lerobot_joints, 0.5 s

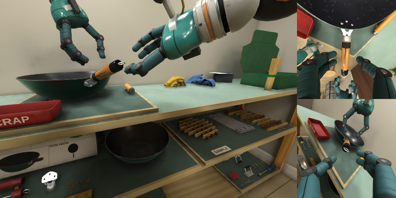R joints 88 33 -56 117 51 -40 71, 424 206 948, 16 93 -33, 79 8 61, 48, tips 0 -33 146, 12 32 147, -12 32 147. L joints 143 117 -107 115 -63 75 16, 436 371 959, 19 -34 -92, 97 -9 24, 48, tips 0 33 146, 12 -32 147, -12 -32 147. Torso joints 374. Base. Camera 177 43 942, 85 44 -30, 46 -89 0
{"right_j1.pos": 87.6, "right_j2.pos": 33.2, "right_j3.pos": -55.7, "right_j4.pos": 116.6, "right_j5.pos": 50.7, "right_j6.pos": -39.9, "right_j7.pos": 70.9, "right_grip.pos": 38, "right_thumb_x.pos": 0.0, "right_thumb_y.pos": -33.4, "right_thumb_z.pos": 145.9, "right_index_x.pos": 11.5, "right_index_y.pos": 32.0, "right_index_z.pos": 146.8, "right_middle_x.pos": -11.5, "right_middle_y.pos": 32.0, "right_middle_z.pos": 146.8, "left_j1.pos": 142.7, "left_j2.pos": 117.3, "left_j3.pos": -107.5, "left_j4.pos": 114.7, "left_j5.pos": -62.7, "left_j6.pos": 74.8, "left_j7.pos": 15.5, "left_grip.pos": 38, "left_thumb_x.pos": 0.0, "left_thumb_y.pos": 33.1, "left_thumb_z.pos": 145.8, "left_index_x.pos": 11.5, "left_index_y.pos": -31.7, "left_index_z.pos": 146.8, "left_middle_x.pos": -11.5, "left_middle_y.pos": -31.7, "left_middle_z.pos": 146.8, "t1.pos": 374.2, "forward.pos": 0.0, "left.pos": 0.0, "turn_left.pos": 0.0}

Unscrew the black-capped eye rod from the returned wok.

{"right_j1.pos": 75.8, "right_j2.pos": 22.0, "right_j3.pos": -41.7, "right_j4.pos": 116.0, "right_j5.pos": 52.2, "right_j6.pos": -53.8, "right_j7.pos": 110.7, "right_grip.pos": 38, "right_thumb_x.pos": 0.0, "right_thumb_y.pos": -32.9, "right_thumb_z.pos": 145.3, "right_index_x.pos": 11.5, "right_index_y.pos": 32.3, "right_index_z.pos": 146.9, "right_middle_x.pos": -11.5, "right_middle_y.pos": 32.4, "right_middle_z.pos": 146.9, "left_j1.pos": 142.7, "left_j2.pos": 117.3, "left_j3.pos": -107.5, "left_j4.pos": 114.6, "left_j5.pos": -62.7, "left_j6.pos": 74.8, "left_j7.pos": 15.5, "left_grip.pos": 38, "left_thumb_x.pos": 0.0, "left_thumb_y.pos": 32.9, "left_thumb_z.pos": 145.8, "left_index_x.pos": 11.5, "left_index_y.pos": -32.5, "left_index_z.pos": 147.0, "left_middle_x.pos": -11.5, "left_middle_y.pos": -32.5, "left_middle_z.pos": 147.0, "t1.pos": 374.2, "forward.pos": 0.1, "left.pos": -0.1, "turn_left.pos": 0.0}
